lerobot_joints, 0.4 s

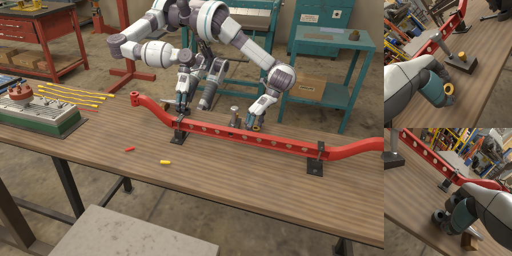R joints 111 -2 -93 105 37 -88 84, 574 331 850, 10 -1 -100, 92 39 8, 41, tips 22 26 153, 30 88 154, 6 87 154. L joints 5 52 49 104 76 -77 -28, 484 707 820, 1 1 -100, -97 22 0, 48, tips 21 -22 153, 30 -91 155, 6 -88 154. Torso joints 358. Base. Camera 1523 1125 1578, -65 -50 -58, -61 79 -1
{"right_j1.pos": 111.5, "right_j2.pos": -1.6, "right_j3.pos": -93.2, "right_j4.pos": 105.4, "right_j5.pos": 36.9, "right_j6.pos": -88.5, "right_j7.pos": 83.7, "right_grip.pos": 34, "right_thumb_x.pos": 21.8, "right_thumb_y.pos": 26.2, "right_thumb_z.pos": 153.2, "right_index_x.pos": 29.6, "right_index_y.pos": 87.9, "right_index_z.pos": 154.5, "right_middle_x.pos": 6.0, "right_middle_y.pos": 87.5, "right_middle_z.pos": 154.5, "left_j1.pos": 5.0, "left_j2.pos": 51.7, "left_j3.pos": 48.9, "left_j4.pos": 103.8, "left_j5.pos": 76.5, "left_j6.pos": -77.2, "left_j7.pos": -28.3, "left_grip.pos": 40, "left_thumb_x.pos": 21.0, "left_thumb_y.pos": -22.0, "left_thumb_z.pos": 153.3, "left_index_x.pos": 29.6, "left_index_y.pos": -91.4, "left_index_z.pos": 154.8, "left_middle_x.pos": 6.0, "left_middle_y.pos": -88.5, "left_middle_z.pos": 154.2, "t1.pos": 357.6, "forward.pos": 0.0, "left.pos": 0.0, "turn_left.pos": 0.0}

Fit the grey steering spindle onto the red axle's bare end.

{"right_j1.pos": 111.5, "right_j2.pos": -1.8, "right_j3.pos": -93.3, "right_j4.pos": 105.2, "right_j5.pos": 36.9, "right_j6.pos": -88.3, "right_j7.pos": 83.7, "right_grip.pos": 26, "right_thumb_x.pos": 21.0, "right_thumb_y.pos": 27.0, "right_thumb_z.pos": 153.3, "right_index_x.pos": 29.5, "right_index_y.pos": 80.0, "right_index_z.pos": 154.5, "right_middle_x.pos": 6.0, "right_middle_y.pos": 79.6, "right_middle_z.pos": 154.5, "left_j1.pos": 5.0, "left_j2.pos": 51.4, "left_j3.pos": 48.4, "left_j4.pos": 103.5, "left_j5.pos": 76.3, "left_j6.pos": -76.7, "left_j7.pos": -28.8, "left_grip.pos": 22, "left_thumb_x.pos": 20.9, "left_thumb_y.pos": -28.3, "left_thumb_z.pos": 153.3, "left_index_x.pos": 29.6, "left_index_y.pos": -85.4, "left_index_z.pos": 154.8, "left_middle_x.pos": 6.0, "left_middle_y.pos": -82.4, "left_middle_z.pos": 155.2, "t1.pos": 357.6, "forward.pos": 0.1, "left.pos": -0.1, "turn_left.pos": 0.0}
